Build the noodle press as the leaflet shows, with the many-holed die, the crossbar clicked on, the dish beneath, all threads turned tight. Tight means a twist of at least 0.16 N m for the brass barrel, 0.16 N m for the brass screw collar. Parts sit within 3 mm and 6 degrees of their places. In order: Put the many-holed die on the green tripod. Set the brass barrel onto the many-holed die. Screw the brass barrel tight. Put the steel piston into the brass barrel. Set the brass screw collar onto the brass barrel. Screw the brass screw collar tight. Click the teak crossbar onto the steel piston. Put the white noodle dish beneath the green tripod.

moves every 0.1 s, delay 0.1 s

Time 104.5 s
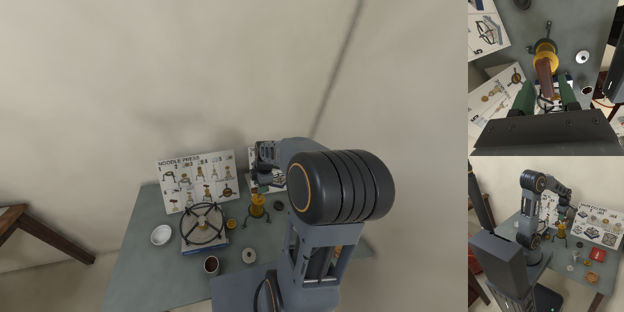C539 R529632360500600500523500403041e535542285

R453498487501471499500
R445507484502464500500
R443512483501461499500
R443516484501461499500
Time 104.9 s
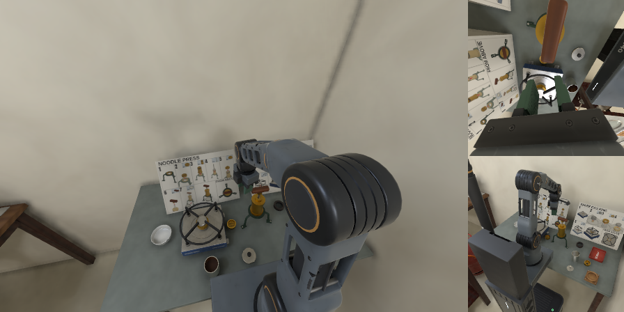C539 R510630354501600502560501420030e533541281

R443518484501461499500
R443519483501462499500
R443520484501462498500
R443521485501463498500
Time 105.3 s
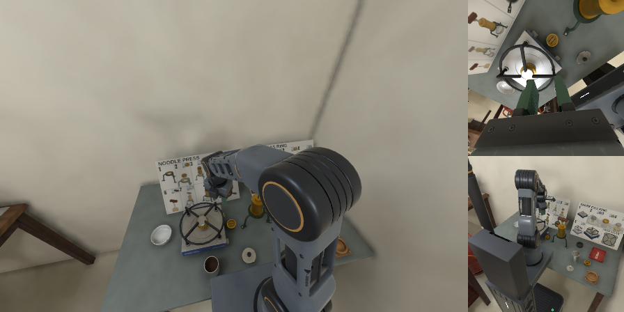C539 R488636348502600505592500461030e525543285

R443522485501464498500
R443522484501465498500
R444523484501466498500
R444525485501467497500
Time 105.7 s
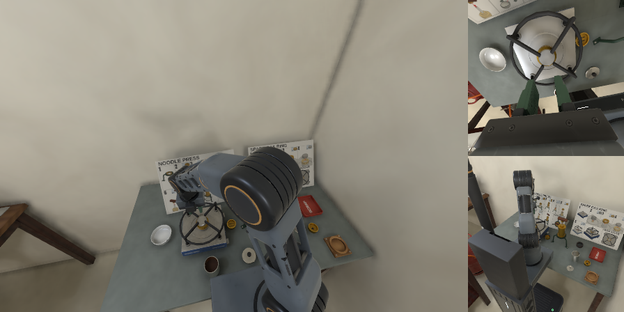C539 R459646339504600508597495522030e511548290

R445526485500468497500
R446528485500469497500
R447531486501470497500
R448535486501471497500
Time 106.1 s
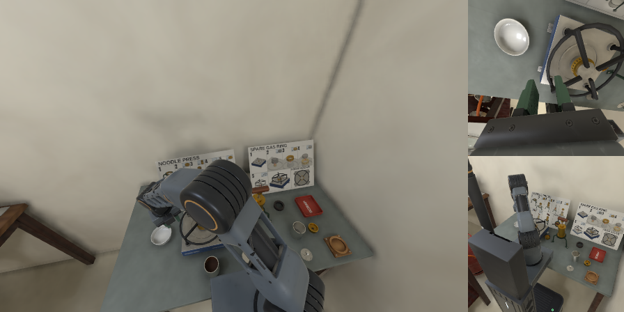C539 R435657332504599511575489565030e493558293

R452538487500472497500
R460540489500476497500
R469541492501481498500
R481535496501488499500
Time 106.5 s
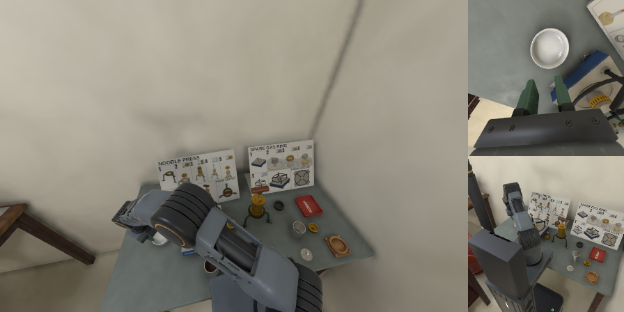C539 R416671327505599513545486588030e476576293

R491525499500494500500
R498513500
hold
hold
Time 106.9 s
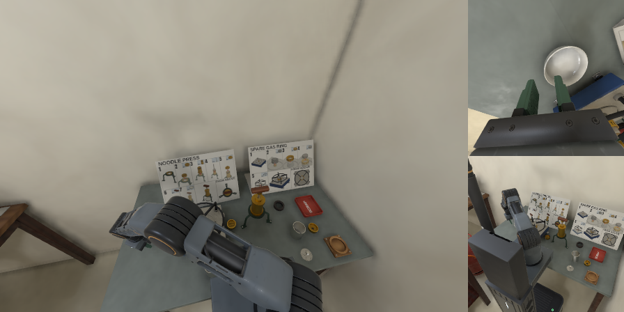C539 R409684325505599515530484594030e471585293

R500500501
hold
hold
hold
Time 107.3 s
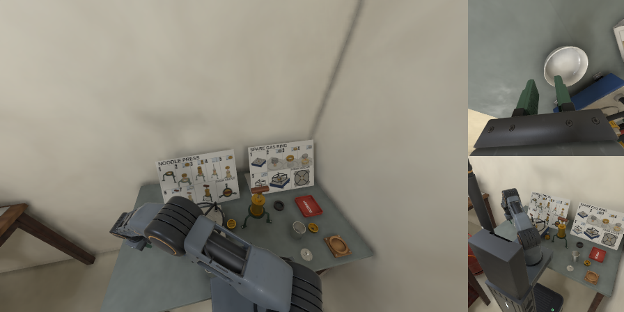C539 R409685325505599515531484594030e471585293

R501508501
R501517503
R501522504
R502523504
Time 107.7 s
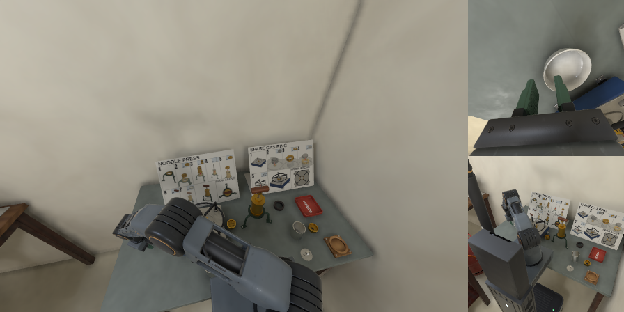C539 R409689326505599515531484594030e470587294

R502520503
R501515503
R500507501
R500502500
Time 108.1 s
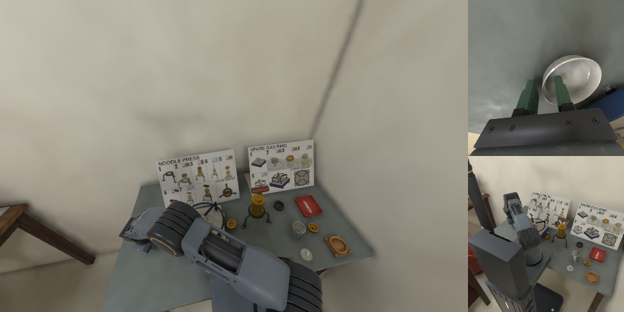C539 R410698327505599515531484594030e468593296

hold
R500500500500500500470
hold
hold
hold
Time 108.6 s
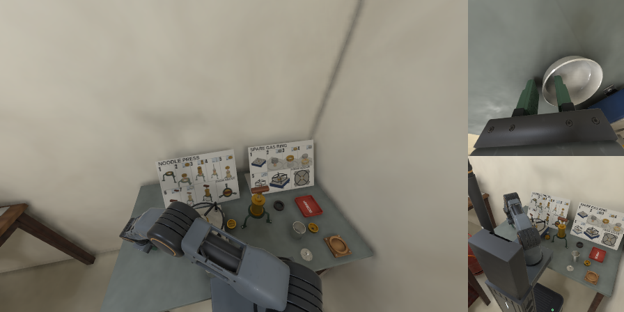C539 R410698327505599515531484594029e468594296

hold
hold
hold
hold
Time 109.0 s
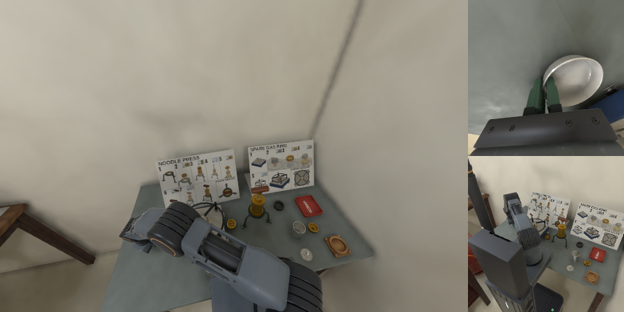C539 R410698327505599515531484594008e468594296

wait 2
R500489500
R500478500
R501468500
R501464500
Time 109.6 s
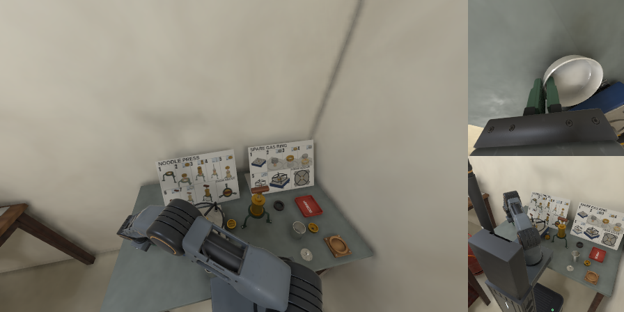C539 R409693327504599515531484594007e469590295

R500469500
R500479500
R500489500
hold
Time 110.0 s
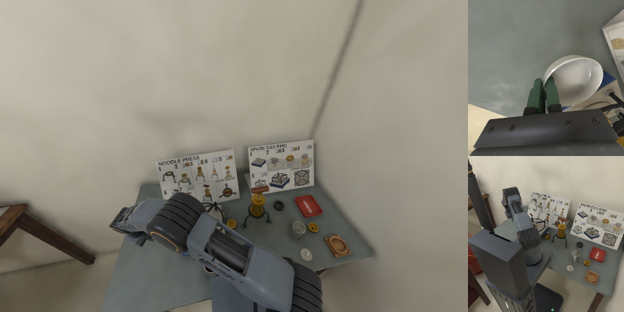C539 R410679327505599515531485594007e472582294

hold
hold
B497500500
B489500500
B478500500
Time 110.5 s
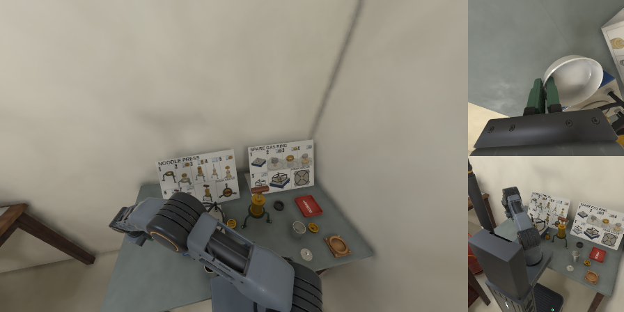C539 R410679327505599515531485594007e473582293

B466500499
R500499499 B456500499
B449500499
B442500499
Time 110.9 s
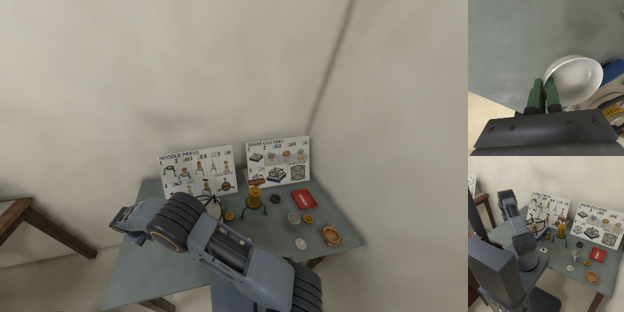C539 R410679327505599515531485594007e473582293

B438500499
B436500499
B437500499
B440500499
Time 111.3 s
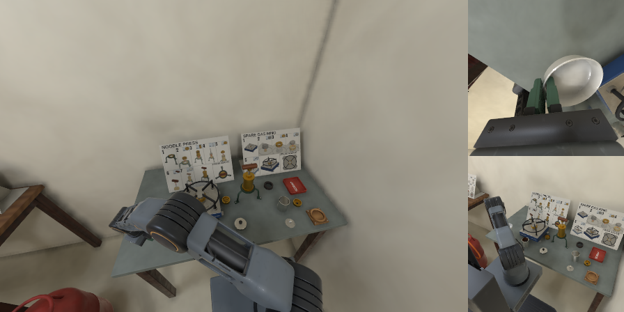C539 R410679327505599515531484594007e473582290

B445500499
B452500499
B461500499
B472500500
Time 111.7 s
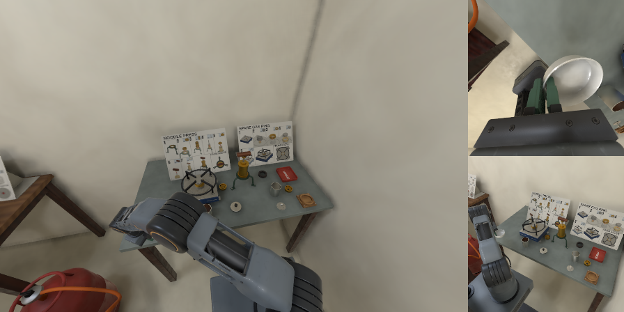C539 R410679327505599515531484594007e472582294

B483500500
hold
hold
R510494506 B500500500
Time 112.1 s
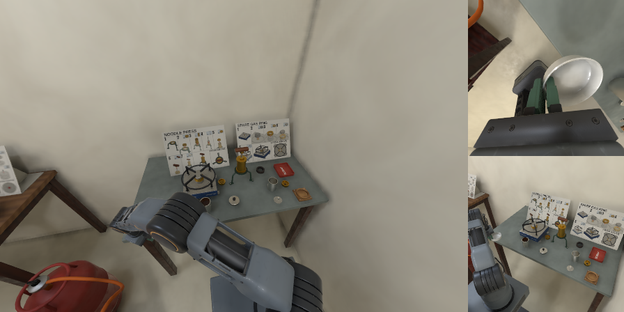C539 R410679327505599515531484594007e472582294

R522488511
R537488517500497500500
R549492523500493500500
R556494524499490500500
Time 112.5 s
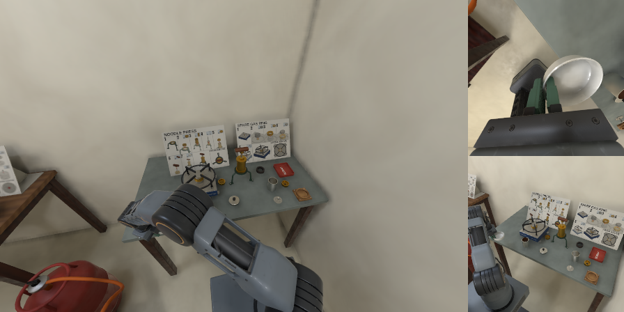C539 R419676332504599515529484595007e478575296

R560495522499490499500
R561497521500491499500
R561498522500491499500
R560498524500492499500
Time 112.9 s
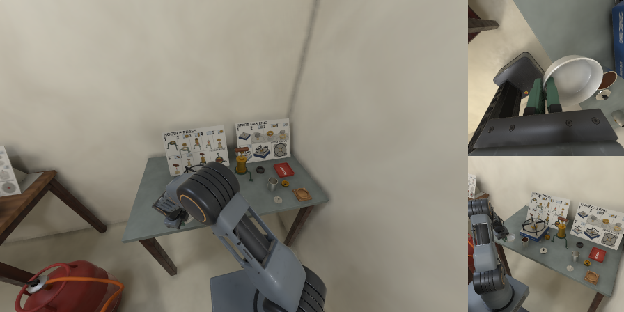C539 R441674341502599515516485598007e492563300

R558499526500494500500
R556500529500494500500
R555501533501494500500
R552502538501495500500
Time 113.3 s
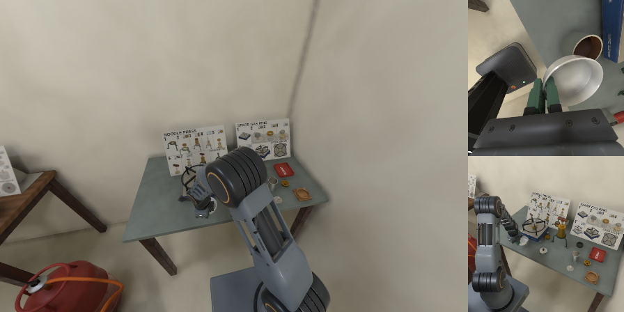C539 R471673354500599514503486599007e505558306

R549502541500495500500
R547503544500494500500
R546505546501493500500
R546507546501492500500
